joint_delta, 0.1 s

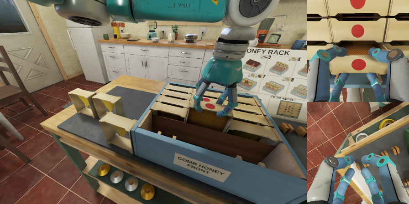R joints 53 100 -69 129 88 -69 21, 316 -424 213, 2 -2 -100, 92 38 1, 22, tips 0 -18 123, 18 0 123, 0 18 123, -18 0 123. L joints 75 21 -72 82 -103 88 35, 453 28 173, -1 0 -100, 78 -62 -1, 55, tips 0 34 123, 34 0 123, 0 -34 123, -34 0 123. Torso joints 526. Base. Head 28 34. Camera 154 42 358, 73 39 -56, 48 -88 0

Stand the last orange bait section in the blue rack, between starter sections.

R500500500500500500500499t500499500i501500500m500500500r500500500 L476488480484476472494485t500497500i495500499m500504499r504500499 B500500500
